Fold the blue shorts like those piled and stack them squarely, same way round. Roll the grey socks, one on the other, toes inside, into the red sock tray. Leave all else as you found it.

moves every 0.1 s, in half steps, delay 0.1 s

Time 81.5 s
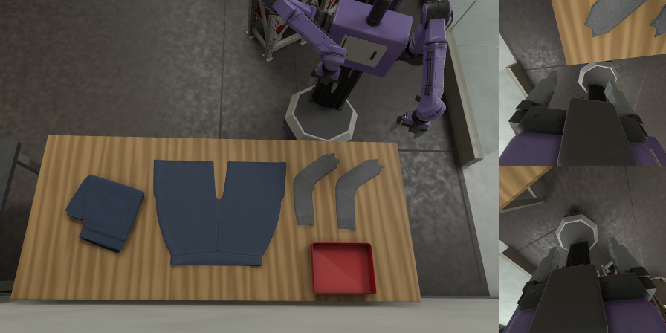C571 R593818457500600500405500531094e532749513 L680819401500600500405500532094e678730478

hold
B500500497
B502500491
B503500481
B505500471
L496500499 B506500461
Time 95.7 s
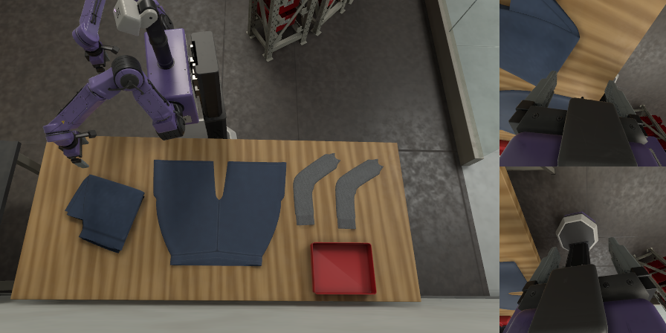C571 R348818470500600500480500598094e366749549 L344819367500600500480500598094e410730406

B501500553
B501500558
L502500499 B501500562
B502500566
B502500570
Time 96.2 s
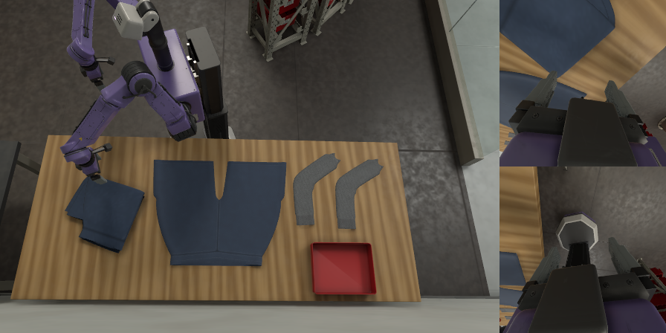C571 R347818451500600500460500592094e347749531 L364819349500600500460500592094e421730401

B502500573
R500500498 B501500576
B502500578
B502500581
B502500583
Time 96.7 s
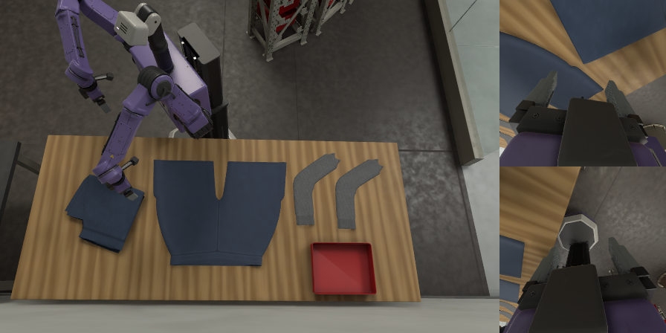C571 R351818426500600500436500577094e329749503 L396819333500600500437500577094e436730399

B502500585
B502500587
B502500588
L502500500 B502500589
B502500589
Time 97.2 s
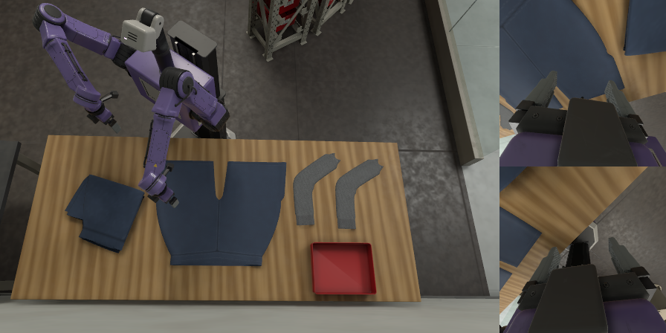C571 R364819400500600500416500553094e319749466 L436819326500600500416500554094e454730401

B502500589
B502500589
B502500589
B502500588
B503500587
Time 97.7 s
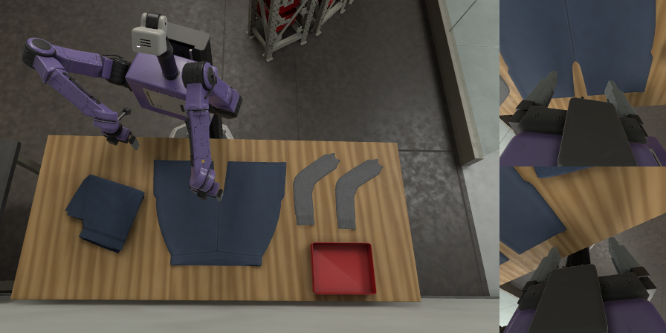C571 R385819380500600500403500523094e322749427 L477819332500600500403500524094e470730409

B503500585
B502500583
B502500581
B502500579
B502500576
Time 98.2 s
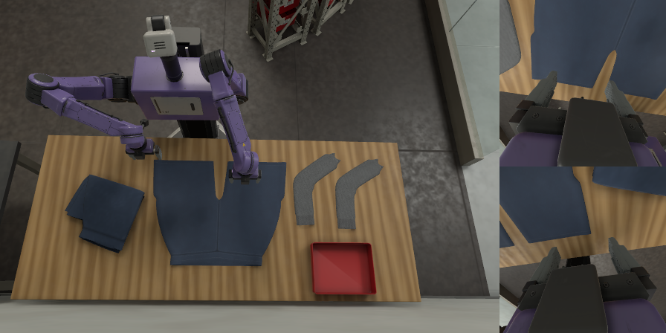C571 R410818367500600500400500493094e335749394 L512819349500600500400500493094e482730420

B501500573
B502500569
B502500565
B502500561
B501500558
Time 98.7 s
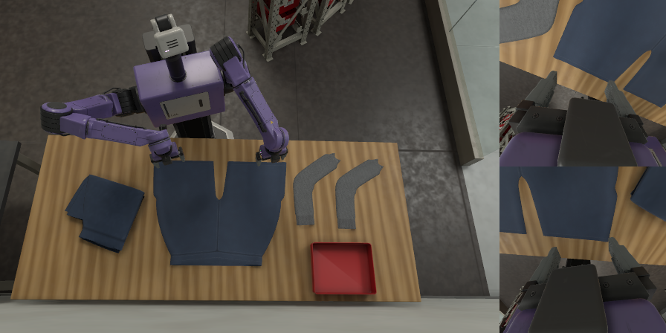C571 R433818363500600500405500468094e353749370 L536819371500600500405500468094e489730432

L498498500 B501500553
B501500549
B501500544
R498500500 B501500539
B501500533
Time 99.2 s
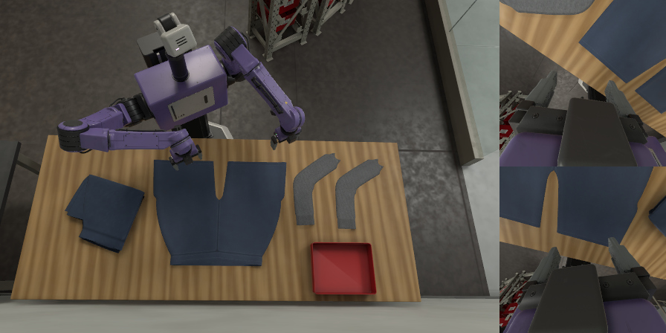C571 R450818364500600500413500451094e369749357 L549819391500600500413500451094e491730442

B501500529
L499500498 B501500524
B501500518
R498500500 B500500512
B500500507
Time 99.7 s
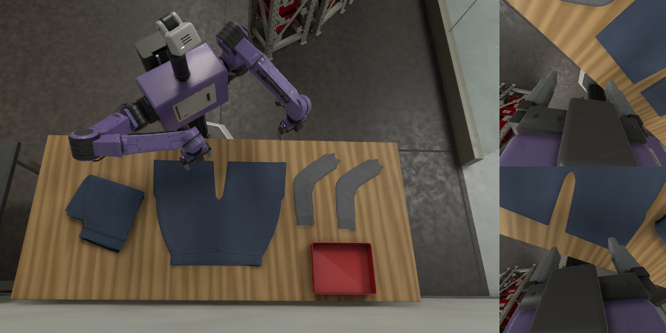C571 R458818365500600500418500443094e377749351 L555819401500600500417500444094e492730446

hold
hold
hold
B503500501
B512500506
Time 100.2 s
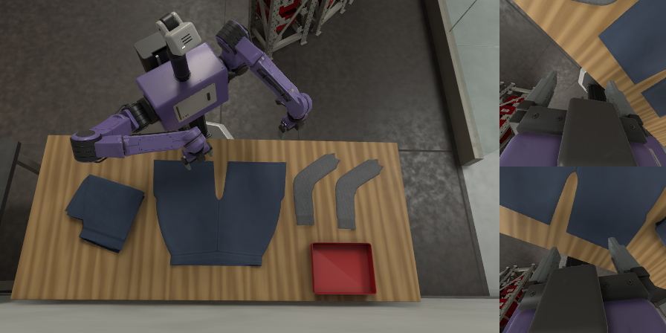C571 R458819365500600500418500443094e377749351 L555819402500600500418500443094e493730446

B524500512
B528500515
B520500511
hold
hold
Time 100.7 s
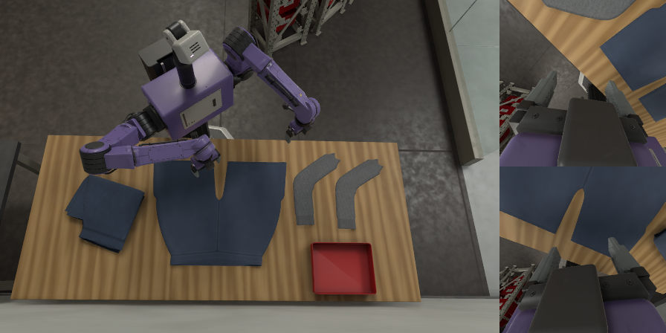C571 R468819356499600501420500440094e387749341 L564820396500600501420500440094e499730440

hold
hold
hold
hold
hold
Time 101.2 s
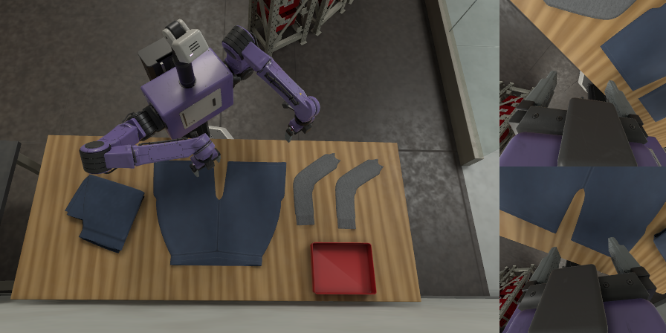C571 R467819357500600500420500440094e386749341 L563820397500600500420500440094e498730440

hold
hold
hold
hold
R509500480496502499500 L499506496500504500500
